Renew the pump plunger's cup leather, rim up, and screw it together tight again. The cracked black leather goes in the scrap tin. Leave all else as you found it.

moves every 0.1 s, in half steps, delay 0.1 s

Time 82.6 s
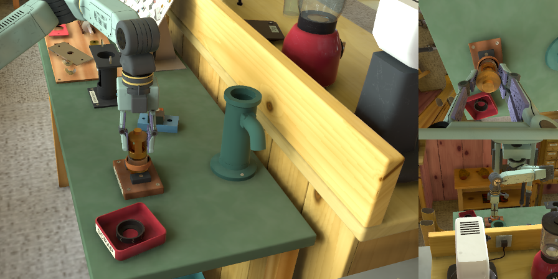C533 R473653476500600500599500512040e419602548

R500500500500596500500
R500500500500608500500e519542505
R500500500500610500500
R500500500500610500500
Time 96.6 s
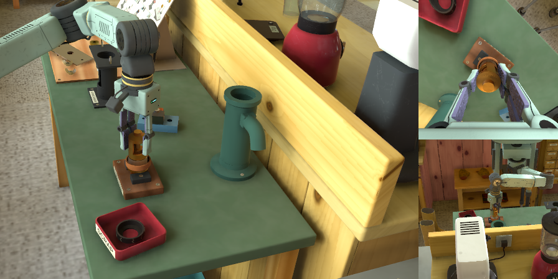C533 R473653476501600499428501569039e423612550

R500502500502588500500e504508499
R500502502502574500500e498492498
R500502502502564502500e497486496
R500502502502548500500
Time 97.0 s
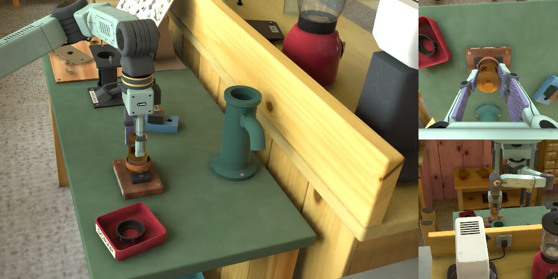C533 R473653476500600499479501598039e423612550

R500502500502534500500
R500502500502518500500
R500502500502510500500
hold
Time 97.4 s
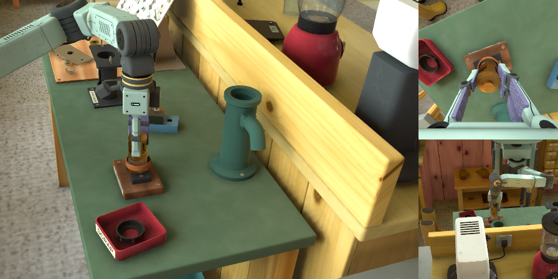C533 R473653476500600499497501600039e423613550

hold
R500502502502514500500
R500502502502524500500
R500502500502530500500
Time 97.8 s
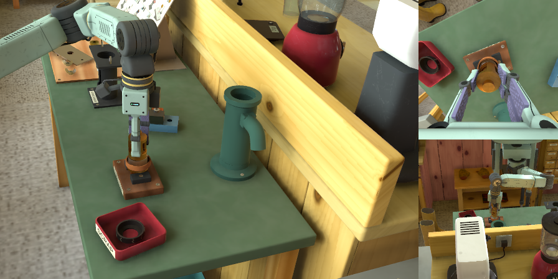C533 R473653476500600499503501600039e424613550

R502502500502532500500
R500502500502524502500
hold
hold
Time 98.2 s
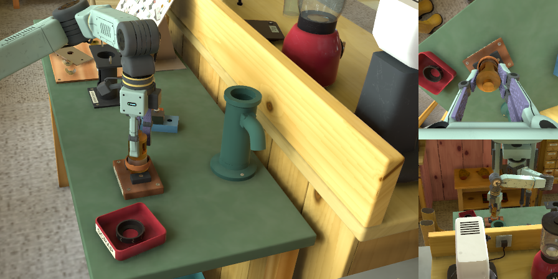C533 R473653476500600500516500599039e424614549

R500502500500504500523
R500498500500500500500
R500488500
R498470500
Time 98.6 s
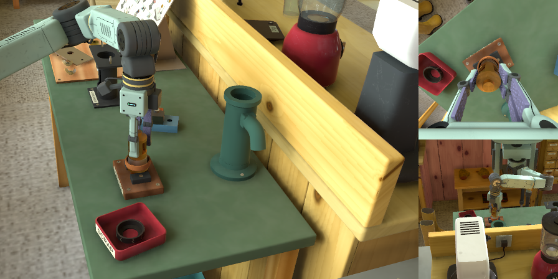C533 R473653476500600500516500599049e424614549

R500442500
R500418500
R500406500
R500408500
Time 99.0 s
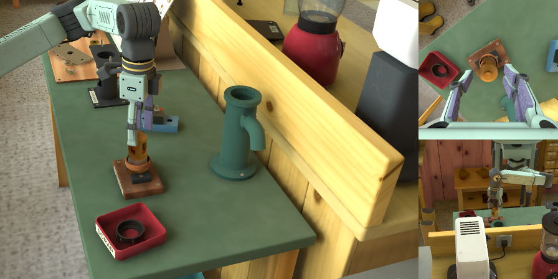C533 R473640476500600500517500599063e424607546

R500432500
R500458500
R500482500
hold
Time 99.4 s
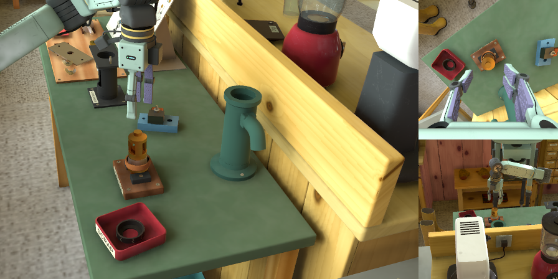C533 R473627476500600500517500599063e424602543

hold
hold
hold
hold
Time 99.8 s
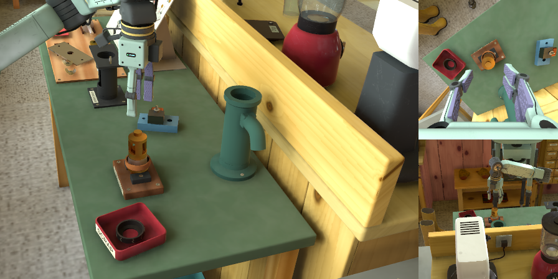C533 R473627476500600500517500599063e424602543

hold
hold
hold
hold
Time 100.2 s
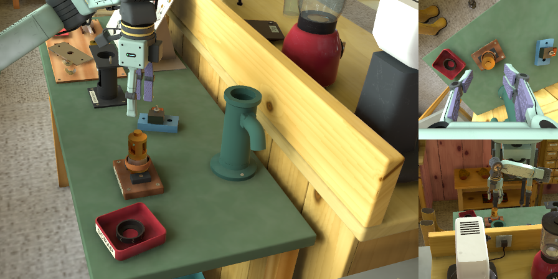C533 R473627476500600500517500599063e424602543

done
